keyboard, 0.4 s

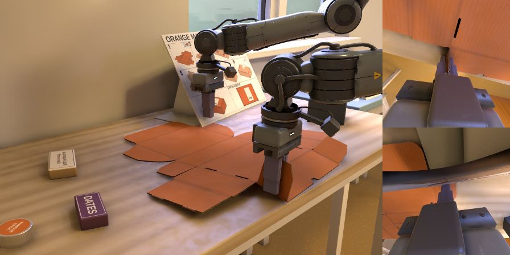R 50 310 1119, 1 100 -2, 60 1 80, 0. L 154 326 667, -3 100 1, 63 1 77, 7. Base. Camera 1133, 0 30 95, 100 0 0

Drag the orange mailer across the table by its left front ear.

R> a1 L> d2 x7
